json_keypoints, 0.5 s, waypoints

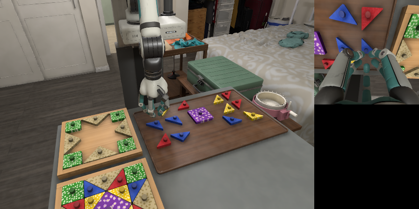R 537 -50 84, -1 0 -100, -72 -69 1, 26, tips 0 -21 147, 20 -6 147, 12 17 147, -12 17 146, -20 -6 147. Base. Camera 1124 -172 537, -80 18 -58, 25 97 -4
{"arm": {"points": [537.4, -49.2, 203.6, 553.1, -33.6, 83.5, 520.1, -65.5, 83.8], "thumb": [0.0, -20.8, 146.8], "index": [20.1, -6.4, 146.9], "middle": [12.2, 16.9, 147.1], "ring": [-12.4, 17.3, 146.5], "little": [-20.3, -6.1, 147.1]}, "base": [0.0, 0.0, 0.000]}

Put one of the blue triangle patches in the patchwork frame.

{"arm": {"points": [538.0, -48.6, 161.6, 553.7, -33.2, 41.4, 520.8, -65.0, 41.8], "index": [20.2, -6.5, 146.9], "middle": [11.9, 16.5, 147.0], "ring": [-12.4, 17.4, 146.5], "little": [-20.4, -6.1, 147.0]}}
